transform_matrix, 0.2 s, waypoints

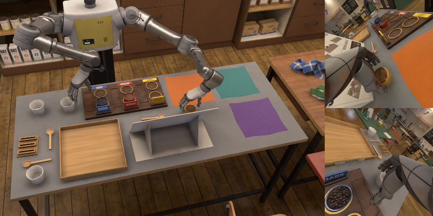R 482 -126 932, 0 1 -100, 55 -84 -1, 96, tips 10 -5 134, 25 107 136, 7 107 136, -11 108 131. L 650 456 874, 0 0 -100, 1 100 0, 79, tips 11 -3 134, 25 -99 135, 6 -99 135, -11 -99 131. Base. Camera 1811 -68 2231, -64 20 -74, 26 97 3
right matrix: 0.836 0.548 0.003 0.482 0.548 -0.836 0.009 -0.126 0.007 -0.006 -1.000 0.932; gripper: 0.096; thumb: 0.010 -0.005 0.134; index: 0.025 0.107 0.136; middle: 0.007 0.107 0.136; ring: -0.011 0.108 0.131
left matrix: -1.000 0.005 -0.001 0.650 0.005 1.000 -0.001 0.456 0.001 -0.001 -1.000 0.874; gripper: 0.079; thumb: 0.011 -0.003 0.134; index: 0.025 -0.099 0.135; middle: 0.006 -0.099 0.135; ring: -0.011 -0.099 0.131
base: 0.000 0.000 0.000

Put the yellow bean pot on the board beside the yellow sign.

right matrix: 0.801 0.598 -0.002 0.477 0.598 -0.801 -0.001 -0.176 -0.002 0.000 -1.000 0.933; thumb: 0.010 -0.004 0.134; middle: 0.007 0.108 0.136
left matrix: -1.000 0.005 0.000 0.650 0.005 1.000 -0.001 0.456 0.000 -0.001 -1.000 0.866; thumb: 0.011 -0.004 0.134; ring: -0.011 -0.100 0.131
